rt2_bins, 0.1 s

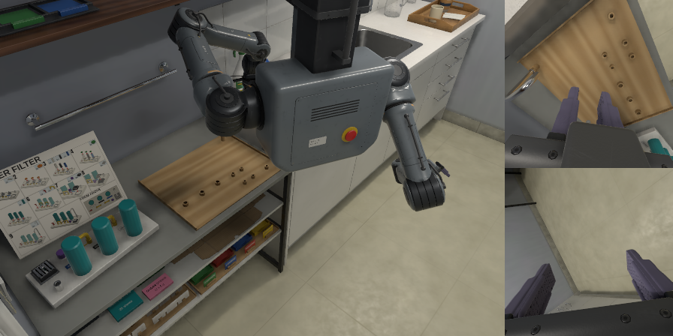R 19 -593 66, -4 -71 -70, -2 70 -71, 94. L 459 42 276, 5 12 -99, -94 33 -1, 28. Base. Camera -799 480 1118, 71 -26 -65, -35 -94 0

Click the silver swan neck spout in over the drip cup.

0 128 128 128 128 128 128 0 133 129 127 126 124 141 180 128 128 128
